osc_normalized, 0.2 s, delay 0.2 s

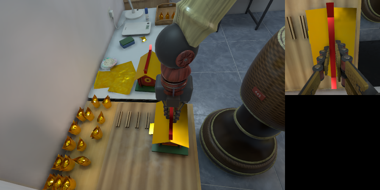R 596 28 153, 0 0 -100, -93 37 0, 11. Base. Camera 691 246 605, -3 -59 -80, -96 23 -13

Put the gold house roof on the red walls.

[-0.001, 0.000, 0.021, 0.000, 0.000, 0.000, 0.14, 0.000, 0.000, 0.000]
